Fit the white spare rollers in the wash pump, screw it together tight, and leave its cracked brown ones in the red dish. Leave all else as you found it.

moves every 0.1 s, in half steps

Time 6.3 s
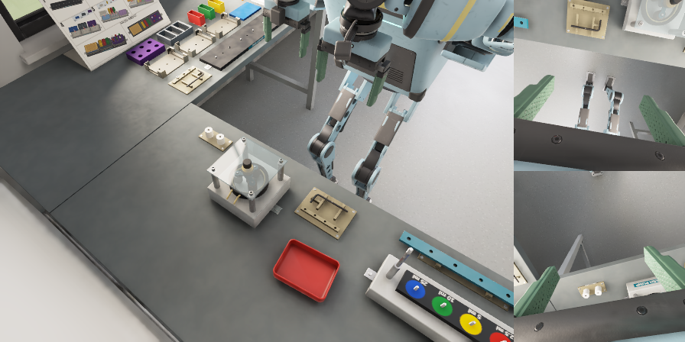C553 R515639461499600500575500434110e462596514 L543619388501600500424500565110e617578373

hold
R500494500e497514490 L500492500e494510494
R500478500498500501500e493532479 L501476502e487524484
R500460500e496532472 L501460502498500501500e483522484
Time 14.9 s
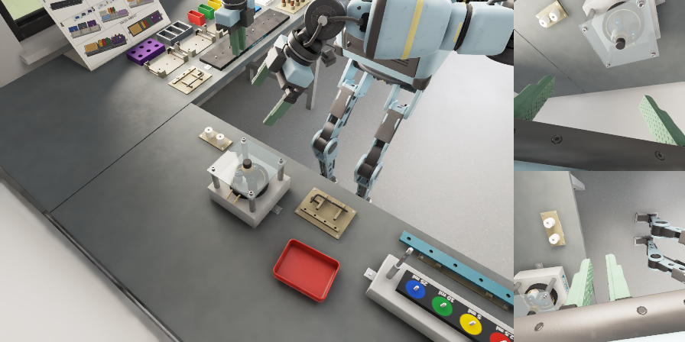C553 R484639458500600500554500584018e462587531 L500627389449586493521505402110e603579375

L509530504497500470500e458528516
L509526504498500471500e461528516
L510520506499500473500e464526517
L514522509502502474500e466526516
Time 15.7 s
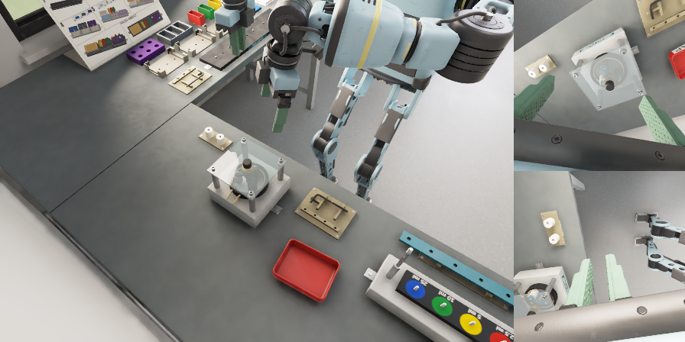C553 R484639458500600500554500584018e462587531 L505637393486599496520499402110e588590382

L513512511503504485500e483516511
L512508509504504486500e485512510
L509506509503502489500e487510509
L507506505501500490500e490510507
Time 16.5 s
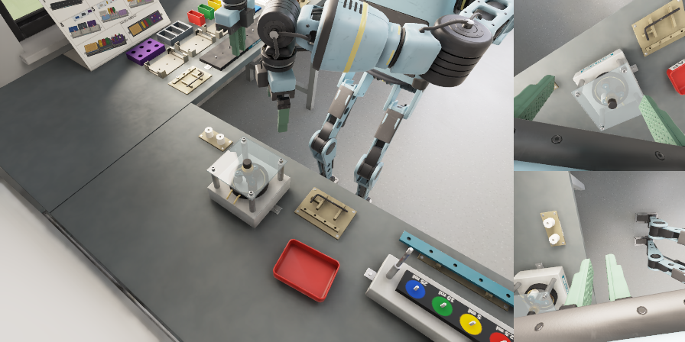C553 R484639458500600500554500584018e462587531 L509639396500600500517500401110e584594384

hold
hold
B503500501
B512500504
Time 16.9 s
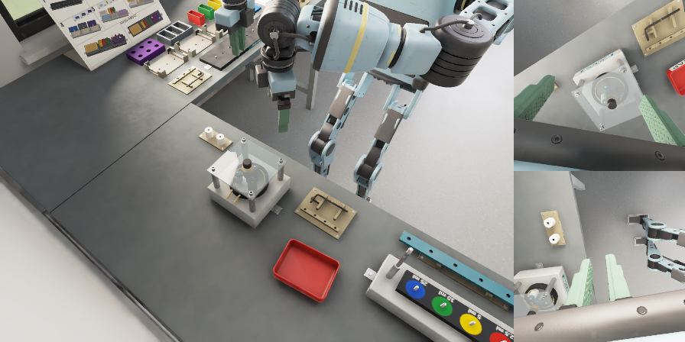C553 R483639457500600500554500584018e462587531 L509639395500600500517500401110e584594384

B527501508
B542502512
B552502515
B555502516
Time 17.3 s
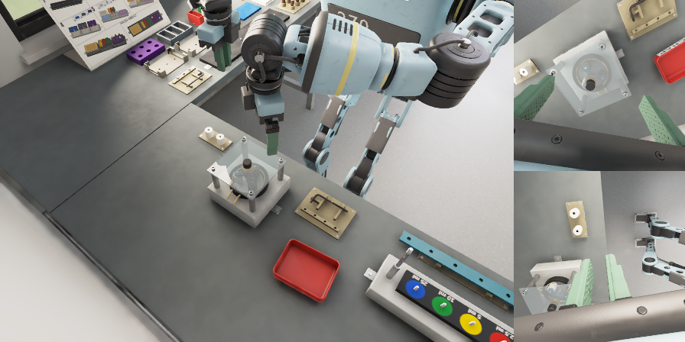C553 R473639437500600500551500586018e451587513 L501640376500600500521500402110e578594371

B551502515
B542501512
B528501508
B513501504
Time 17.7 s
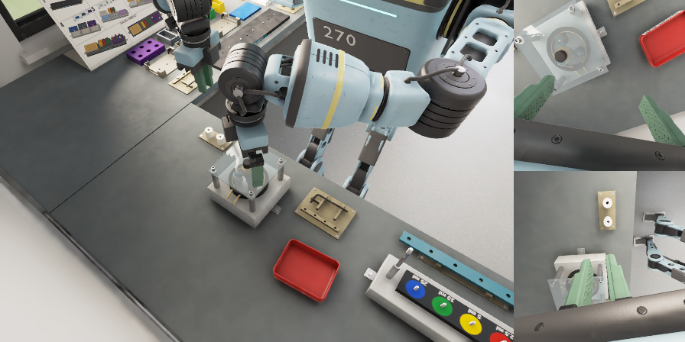C553 R464640420501600500548499588018e438587493 L494640359500600501524501403110e571594355

L504496507
hold
hold
hold
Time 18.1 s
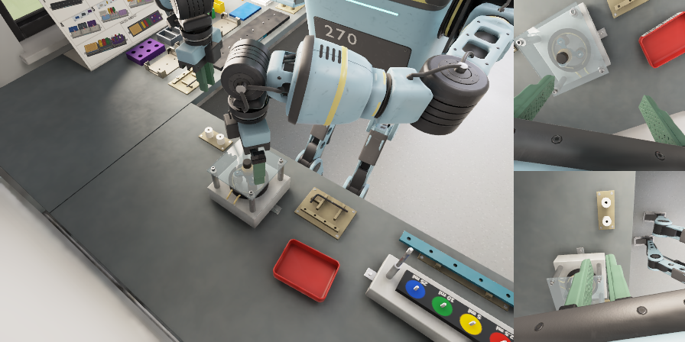C553 R465639421500600500548500588018e438587492 L495639361500600500524500403110e571594355

hold
hold
hold
R532506476500492500500 L495524503500510500500
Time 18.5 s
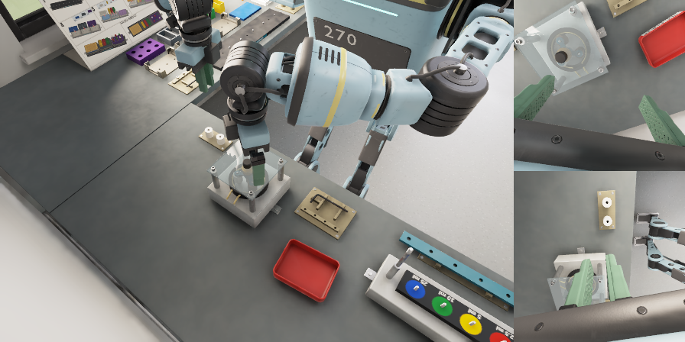C553 R465639420500600500547500588018e438587492 L494640360500600500523500403110e571594355

R562516451500482500500 L488548502500516500500
R575520441500478500500 L491550500500512500500
R572516443500480500500 L497534499
R566518451500482500500 L501518502
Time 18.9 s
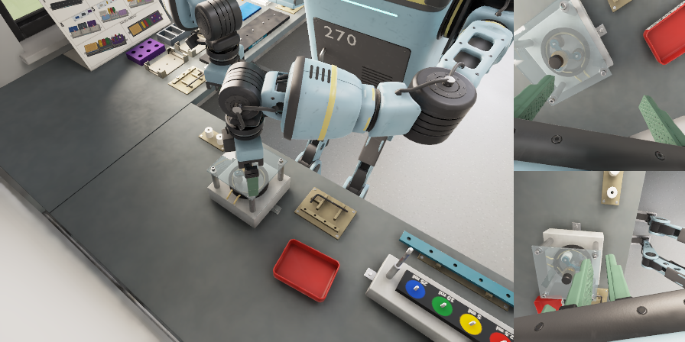C553 R481643407500600501533500594018e441587475 L493649361500600500516500401110e569599355

R557522458500484500500e519502438
R534528475e513504461
R510530490
R502522499
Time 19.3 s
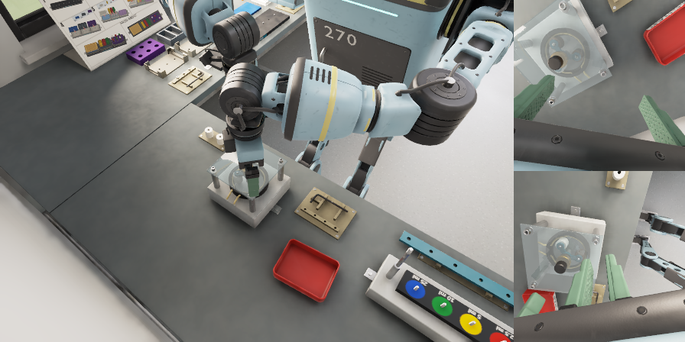C553 R487649403500600501528499596018e444589465 L493649361500600500516500401110e569599355

hold
hold
L500500500
R499502498 L500504500
R496522497498498501500 L500524496
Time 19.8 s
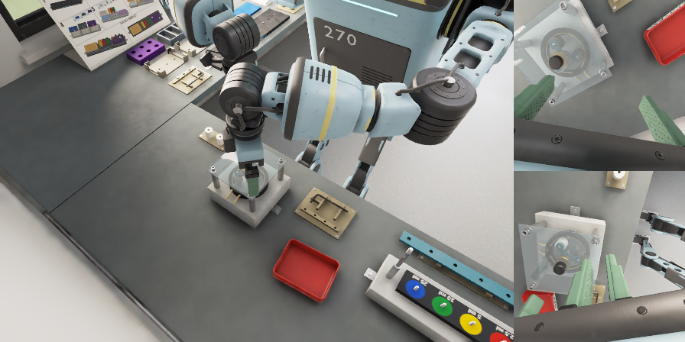C553 R487650403500600500528500596018e444589465 L493650361500600500516500401110e569599355

R495544496 L500548491500498500500
R495554496 L501558490499496498500
R494552494 L501554490499496498500
R496530497 L500532496
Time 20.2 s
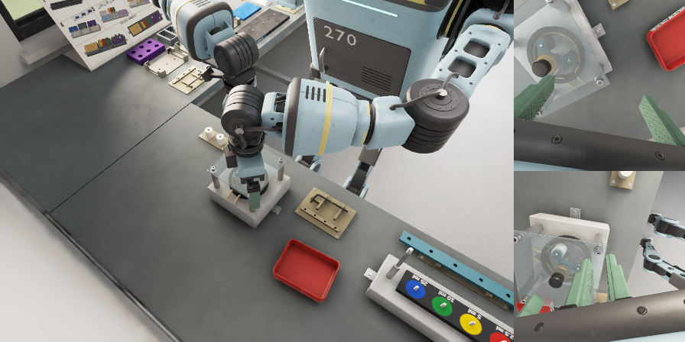C553 R486660402499600500527500596018e444595464 L493661359501600500518500402110e570606355

R498510501 L499510498
hold
hold
R499520498 L500522500e502504499
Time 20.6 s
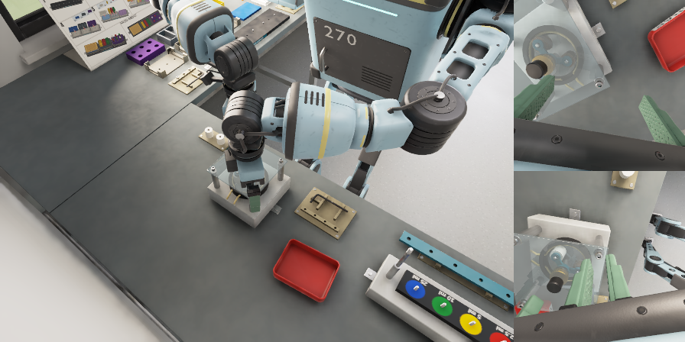C553 R486661402499600500527500596018e443596464 L493662359501600500518500402110e569606356

R500540500 L501540502
R500536500 L500534500
R499516498 L499516498
R500506500
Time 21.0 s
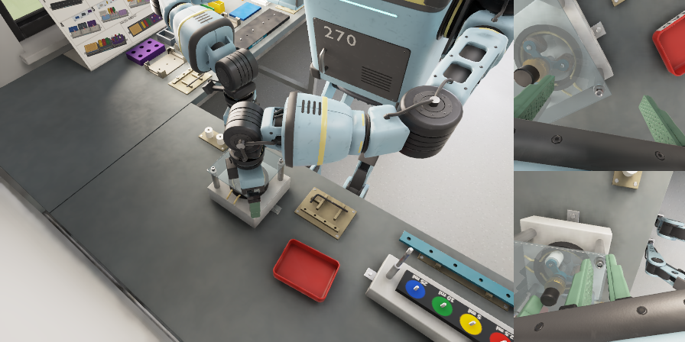C553 R486668402499600500527500596018e444599464 L493668359501600500518500402110e569609356

hold
hold
R501500502
R501500502500500500482 L501500502498500501460
R500498500 L501498502498500501460
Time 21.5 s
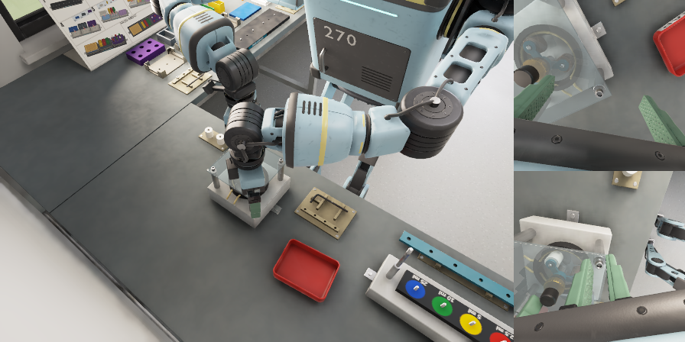C553 R486668402499600500527500596016e444599464 L493668359500600500519500402106e570609355

L500500500499500498460
L499500498499500498460
L500500500500500500460
L502500499500500500460
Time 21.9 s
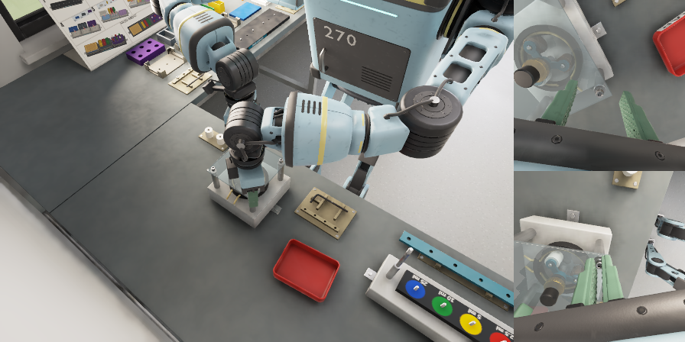C553 R486668402499600500527500596008e444599464 L493668359500600500519500402048e569609356

L500500500500500500460
L500500500500500500466
hold
hold
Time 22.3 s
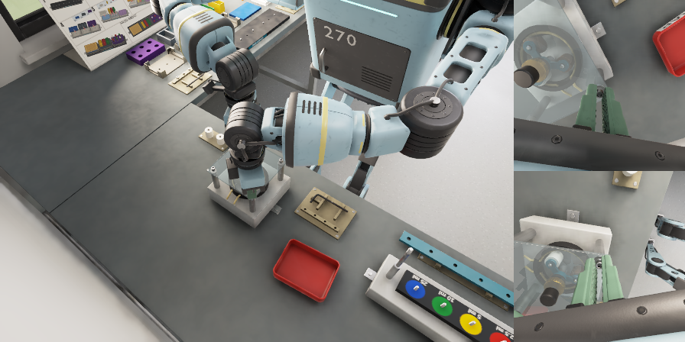C553 R486668402499600500527500596008e444599464 L493668359500600500519500402009e570609356

R500498500500494500500 L500500500500492500500
R500498500500454500500e503492496 L500500500500452500500
R500498500501410502500 L500500500500410500500
R500498500500390500500 L500500500500392500500
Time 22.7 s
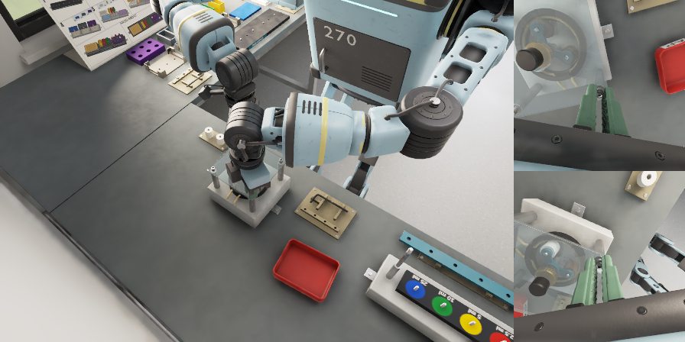C553 R486668402499600500492500600008e444598463 L493668359501600500552500414009e570609356

R500498500500388500500e500496500 L500500500500390500500e500500500
R500498500500388500500 L500500500500388500500
R500498500500388500500 L500500500500386500500
R500498500500386500500e500496500 L500500500500386500500
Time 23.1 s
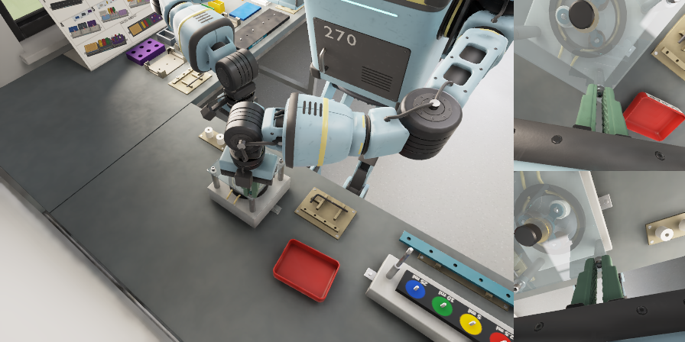C553 R486668402499600500420499559008e444598463 L493668359500600500598500483009e570610356

R500498500500386500500 L500500500500388500500
R500498500500388500500 L500500500500388500500e500500500
R500498500500388500500 L500500500500386500500
R500498500500388500500e500494500 L500500500500388500500
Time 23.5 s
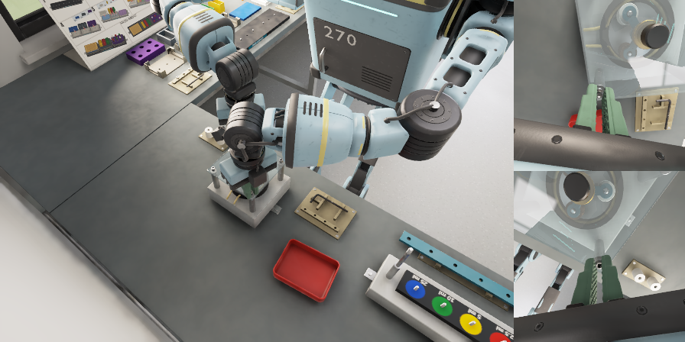C553 R486668402499600501403499478008e444598463 L493668359500600500577500563009e570611356

R500498500500388500500 L500500500500388500500
R500498500500388500500 L500500500500388500500
R500498500500386500500e500496500 L500500500500388500500e500502500
R500498500500388500500 L500500500500388500500
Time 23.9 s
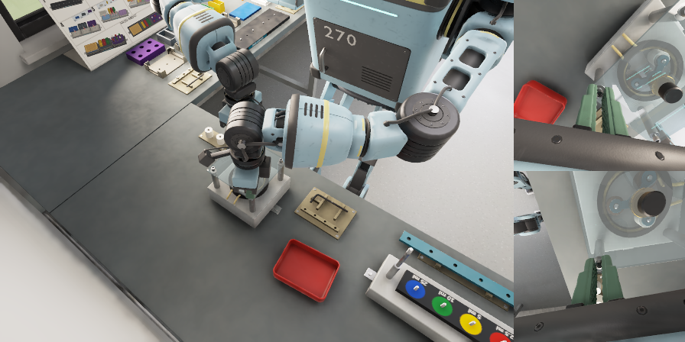C553 R486668402499600501453500412008e444597463 L493668359500600500503500600009e570612356

R500498500500388500500 L500500500500388500500
R500498500500386500500e500496500 L500500500500386500500
R500498500500388500500 L500500500500386500500
R500498500500388500500 L500500500500388500500e501502502
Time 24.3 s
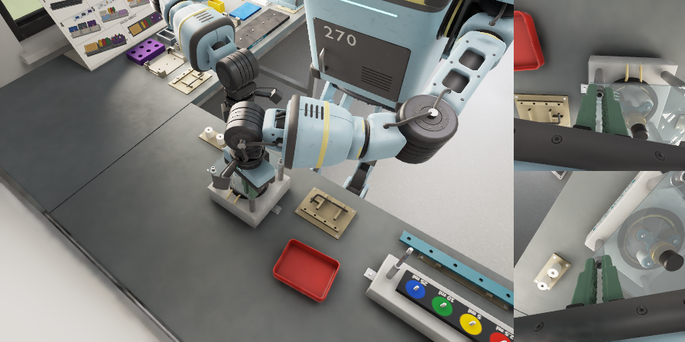C553 R486668402499600500536501407008e444597463 L493668359500600500426500567009e570614357

R500498500500388500500 L500500500500388500500
R500498500500388500500e502494499 L500500500500388500500
R500498500500388500500 L500500500500388500500
R500498500500388500500 L500500500500388500500
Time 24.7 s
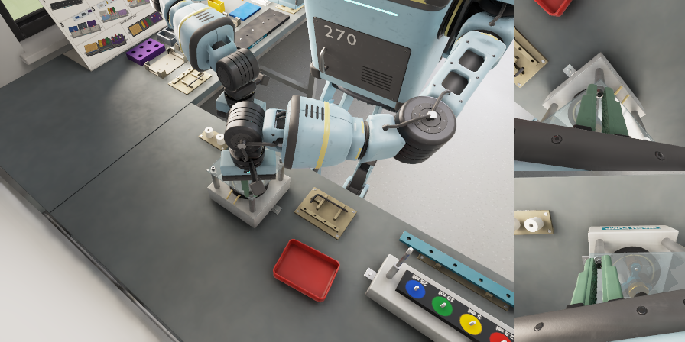C553 R486668402499600500594501466008e444596463 L493668359501600500401500488009e570616357

R500498500500388500500 L500500500500388500500e502508499
R500498500500390500500e501494497 L500500500500390500500
R500498500500426500500 L500500500500426500500
R500498500500470500500 L500500500500472500500
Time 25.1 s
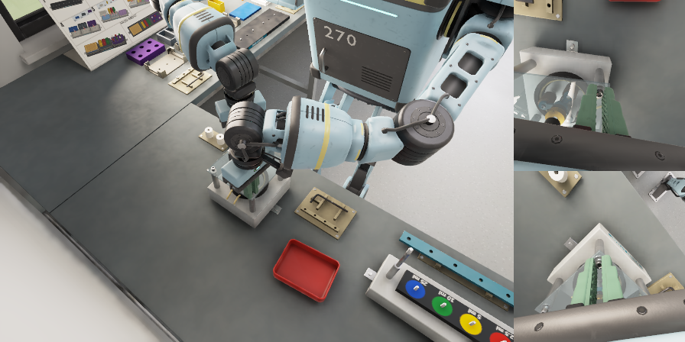C553 R486668402499600500592501538008e444596463 L493668359501600500434500425009e569617357

hold
hold
hold
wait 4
R500496500500500500510 L500500500500500500510
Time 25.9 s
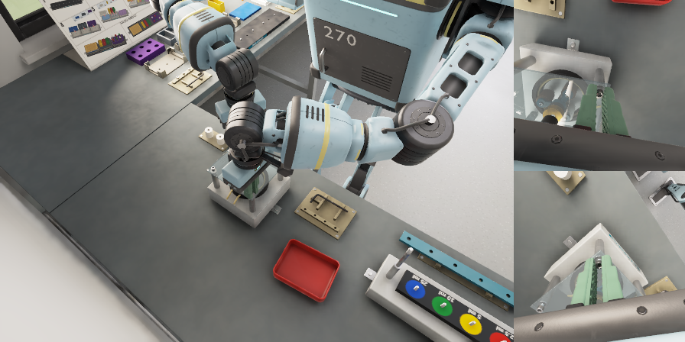C553 R486668402499600500591501541008e444596463 L493668359501600500436500423009e569617357

R500496500500500500508 L500500500500500500507
hold
hold
R500502500500518500500 L500500500500518500500
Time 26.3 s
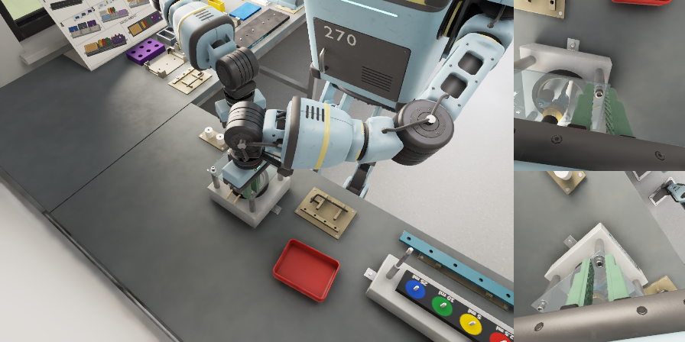C553 R486667402499600500591501541016e444596463 L493668359501600500436500423016e569617357

R500502500500562500500 L500500500500560500500
R500500500500598500500 L500500500500596500500
R500500500500610500500e502498499 L500500500500610500500e503486496
R500500500500612500500 L500498500500612500500
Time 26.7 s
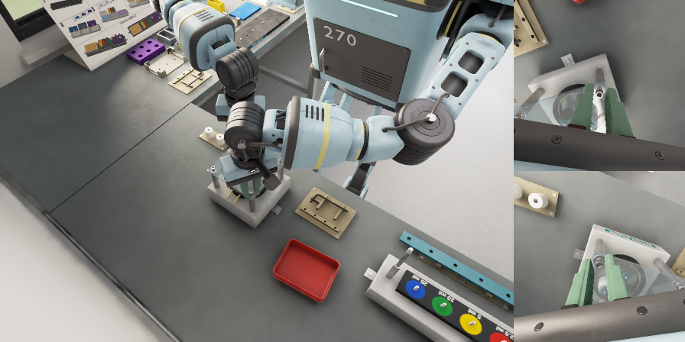C553 R486667402499600500598501479016e444596463 L493668359500600500403500475016e570616357

R502500499500614500500 L500498500500614500500
R501502502500614500500 L501502502502614499500
R500500500500612500500e500498500 L500500500500612500500e501490497
R500498500499612498500 L500500500500612500500
